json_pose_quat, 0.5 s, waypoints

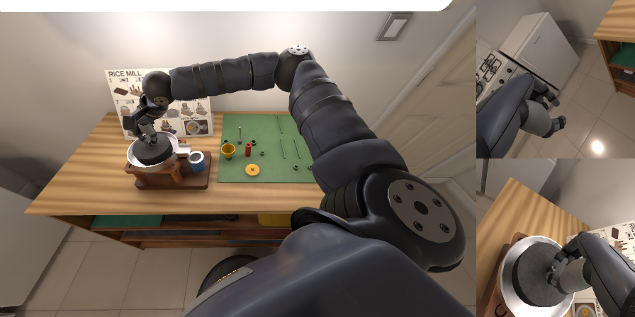R 583 -4 177, 4 2 -100, 75 65 5, 4, tips 16 33 124, 16 60 125, 7 45 63, -10 43 56, -22 42 50. L 301 501 199, 0 -1 -100, -88 -48 0, 10, tips 15 -29 124, 15 -64 126, 7 -44 74, -10 -40 66, -21 -40 60. Base. Head -34 52. Camera 113 -42 552, 52 -35 -78, -56 -83 0
{"right": {"position": [0.583, -0.004, 0.177], "rotation": [0.015, 0.416, 0.909, 0.020], "gripper": 0.004, "thumb": [0.016, 0.033, 0.124], "index": [0.016, 0.060, 0.125], "middle": [0.007, 0.045, 0.063], "ring": [-0.010, 0.043, 0.056], "little": [-0.022, 0.042, 0.050]}, "left": {"position": [0.301, 0.501, 0.199], "rotation": [0.003, 0.859, -0.512, 0.003], "gripper": 0.010, "thumb": [0.015, -0.029, 0.124], "index": [0.015, -0.064, 0.126], "middle": [0.007, -0.044, 0.074], "ring": [-0.010, -0.040, 0.066], "little": [-0.021, -0.040, 0.060]}, "base": [0.000, 0.000, 0.000], "head": [-0.589, 0.900]}

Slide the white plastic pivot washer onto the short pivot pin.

{"right": {"gripper": 0.011, "thumb": [0.016, 0.028, 0.124], "index": [0.015, 0.065, 0.125], "middle": [0.007, 0.044, 0.071], "ring": [-0.010, 0.042, 0.064], "little": [-0.021, 0.038, 0.057]}, "left": {"index": [0.016, -0.064, 0.126], "little": [-0.021, -0.040, 0.059]}}
